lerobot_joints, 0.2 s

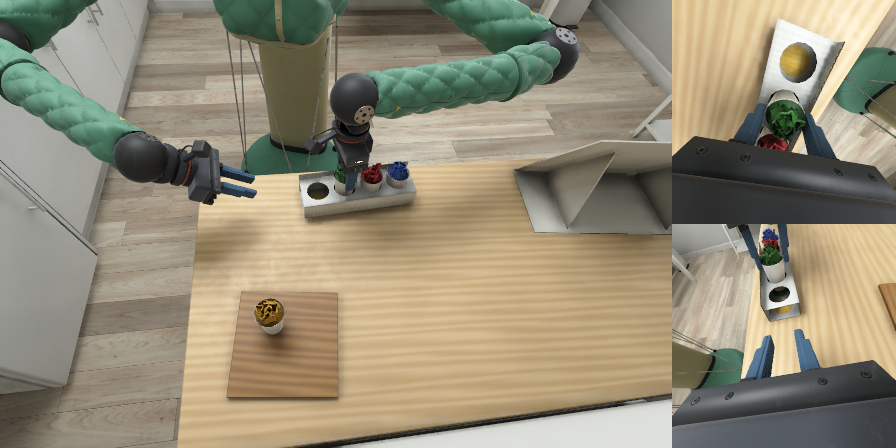R joints 75 30 -83 98 -58 56 -61, 712 129 102, -32 75 -57, 92 40 0, 30. L joints 65 65 -67 124 81 -96 -6, 625 325 91, 0 0 -100, -89 -46 0, 52. Torso joints 657. Camera 1150 371 724, -53 -6 -85, -19 98 5
{"right_j1.pos": 74.6, "right_j2.pos": 29.5, "right_j3.pos": -83.2, "right_j4.pos": 97.7, "right_j5.pos": -58.3, "right_j6.pos": 55.7, "right_j7.pos": -60.8, "right_grip.pos": 27, "left_j1.pos": 65.5, "left_j2.pos": 65.1, "left_j3.pos": -67.5, "left_j4.pos": 124.3, "left_j5.pos": 81.2, "left_j6.pos": -95.5, "left_j7.pos": -6.1, "left_grip.pos": 47, "t1.pos": 656.6}

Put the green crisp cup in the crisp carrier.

{"right_j1.pos": 74.6, "right_j2.pos": 29.5, "right_j3.pos": -83.2, "right_j4.pos": 97.7, "right_j5.pos": -58.3, "right_j6.pos": 55.7, "right_j7.pos": -60.8, "right_grip.pos": 27, "left_j1.pos": 64.4, "left_j2.pos": 65.0, "left_j3.pos": -67.9, "left_j4.pos": 124.1, "left_j5.pos": 80.0, "left_j6.pos": -94.5, "left_j7.pos": -6.3, "left_grip.pos": 43, "t1.pos": 656.7}
